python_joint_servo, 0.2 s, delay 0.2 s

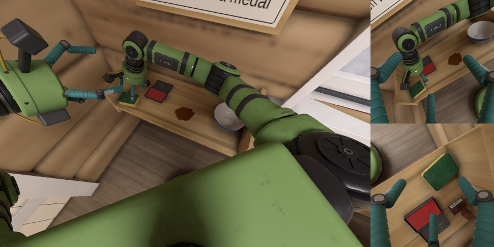R joints 72 8 -66 71 -113 79 -83, 582 64 113, 21 36 -91, 61 68 41, 90. L joints 48 41 -12 144 -99 84 23, 395 69 340, 48 -76 -45, -83 -55 5, 102. Torso joints 846. Camera 112 -23 547, 45 -17 -88, -34 -94 0
right.servo_j([1.255, 0.147, -1.157, 1.243, -1.966, 1.370, -1.453])
right.gripper.move(0.090)
left.servo_j([0.829, 0.714, -0.201, 2.511, -1.728, 1.458, 0.394])
left.gripper.move(0.102)
torso.move(0.846)

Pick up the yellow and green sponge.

right.servo_j([1.280, 0.003, -1.208, 0.954, -1.983, 1.295, -1.653])
left.servo_j([0.830, 0.712, -0.202, 2.511, -1.728, 1.458, 0.394])
